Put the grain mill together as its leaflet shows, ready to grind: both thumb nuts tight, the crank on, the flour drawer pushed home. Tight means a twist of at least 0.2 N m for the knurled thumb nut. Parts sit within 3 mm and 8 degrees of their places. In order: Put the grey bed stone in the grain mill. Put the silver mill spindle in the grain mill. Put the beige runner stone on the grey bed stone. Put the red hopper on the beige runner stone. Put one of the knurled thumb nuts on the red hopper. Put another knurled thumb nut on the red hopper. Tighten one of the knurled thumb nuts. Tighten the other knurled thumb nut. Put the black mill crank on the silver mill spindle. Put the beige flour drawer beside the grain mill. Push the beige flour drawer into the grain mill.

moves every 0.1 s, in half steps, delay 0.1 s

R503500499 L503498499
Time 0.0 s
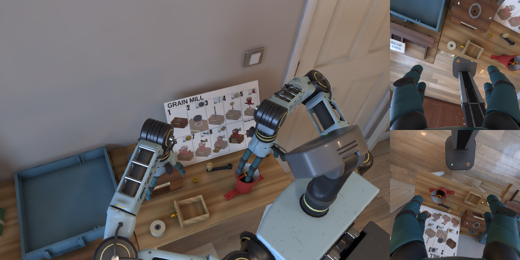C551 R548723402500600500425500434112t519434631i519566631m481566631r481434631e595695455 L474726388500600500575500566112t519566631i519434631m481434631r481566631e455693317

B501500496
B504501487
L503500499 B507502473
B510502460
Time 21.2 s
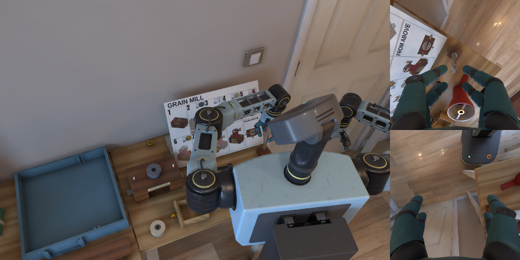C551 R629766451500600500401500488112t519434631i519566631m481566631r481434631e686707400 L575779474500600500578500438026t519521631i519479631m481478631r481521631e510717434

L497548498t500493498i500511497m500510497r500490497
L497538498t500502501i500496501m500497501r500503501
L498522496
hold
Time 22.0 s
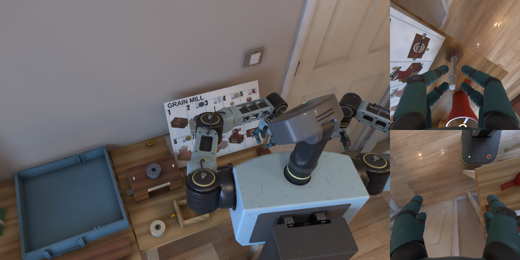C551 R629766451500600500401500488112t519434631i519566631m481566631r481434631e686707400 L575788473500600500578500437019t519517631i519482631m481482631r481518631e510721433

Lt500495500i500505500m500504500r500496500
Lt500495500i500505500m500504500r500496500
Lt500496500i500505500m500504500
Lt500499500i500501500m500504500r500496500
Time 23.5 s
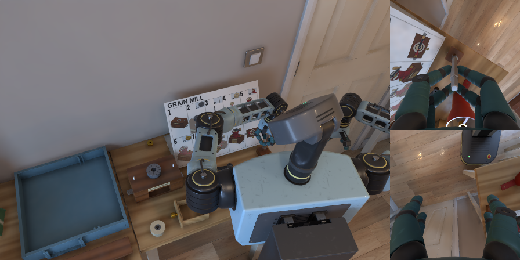C551 R629766451500600500401500488112t519434631i519566631m481566631r481434631e686707400 L575787473500600500578500437004t519509630i519489631m481495628r481505628e511721433

L478432490500490500500
R498498496 L447440482500472500500
L413456472500454500500
L384468462498438499500
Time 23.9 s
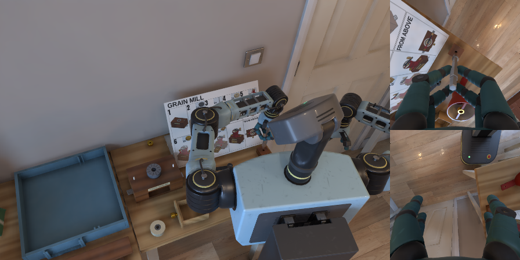C551 R629766451500600500401500488112t519434631i519566631m481566631r481434631e686707400 L572777472500600501582500443004t519509630i519489631m481495628r481505628e504716434

L368472454498430499500
L361472453497426501500
L360472451497424501500i500534478
L361472452497424501500
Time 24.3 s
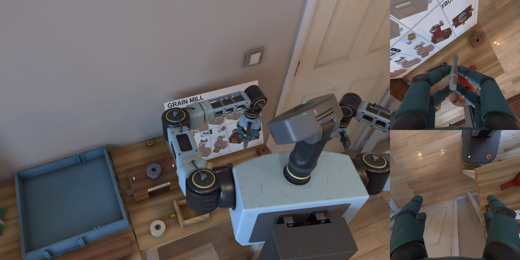C551 R629766451500600500401500488112t519434631i519566631m481566631r481434631e686707400 L550771466501600501598499480004t519509630i519489631m481495628r481505628e481715430

L360470451497424501500
L360472451497424501500
L360472451497424501500
L360472451496424502500
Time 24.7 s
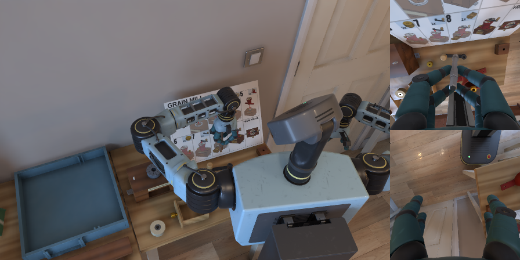C551 R629766451500600500401500488112t519434631i519566631m481566631r481434631e686707400 L525766458501600502597498526004t519509630i519489631m481495628r481505628e459713418

L360472451496424502500
L361472453497426501500
L361472453497426501500
L363472454497426501500
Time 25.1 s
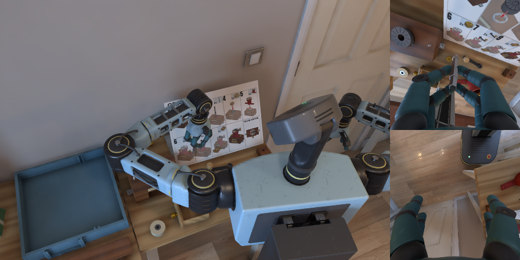C551 R629766451500600500401500488112t519434631i519566631m481566631r481434631e686707400 L500761450501600501574499567004t519509630i519489631m481495628r481505628e443710398

L368474454497428501500
L380476460499434502500
L397478464499442502500
L419482471498454503500
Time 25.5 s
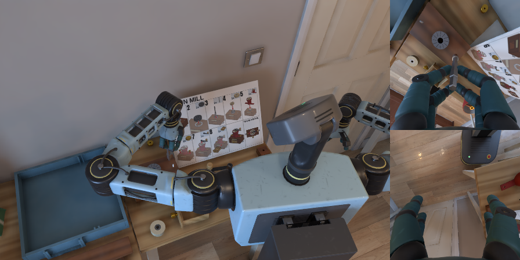C551 R629766450500600500401500488112t519434631i519566631m481566631r481434631e686707400 L476756443501600501539499592004t519509630i519489631m481495628r481505628e436707377

L440486478499466502500
L465492487499482502500
hold
L497498498499498502500
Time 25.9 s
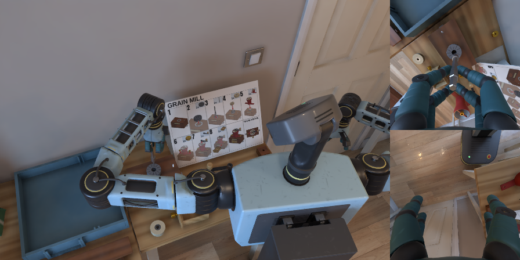C551 R629766451500600500401500488112t519434631i519566631m481566631r481434631e686708400 L464754439501600501517499599004t519509630i519489631m481495628r481505628e435706368

hold
hold
hold
L501498496
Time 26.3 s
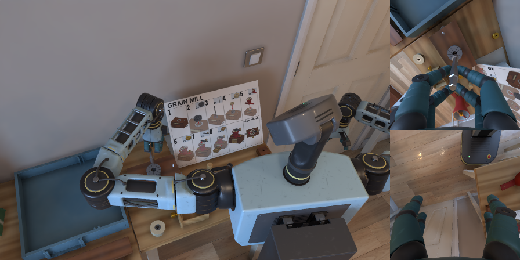C551 R629766451500600500401500488112t519434631i519566631m481566631r481434631e686708400 L464754439500600500516500599004t519509630i519489631m481495628r481505628e435706368

hold
hold
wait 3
L501498498t500480490i500534477
L504498498
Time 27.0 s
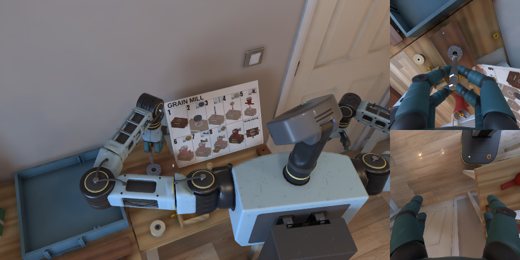C551 R629766451500600500401500488112t519434631i519566631m481566631r481434631e686707400 L464754439500600500516500599004t519509630i519489631m481495628r481505628e435706368

hold
hold
hold
L503514499499500502500t500481490i500533478m500523484r500477485
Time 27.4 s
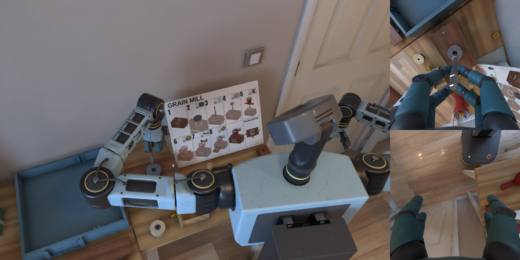C551 R629766451500600500401500488112t519434631i519566631m481566631r481434631e686707400 L464754439500600500516500599004t519509630i519489630m481495628r481505628e435706368

L503530499497500501500
L506542499496498502500
L504546498496498502500
L503542499
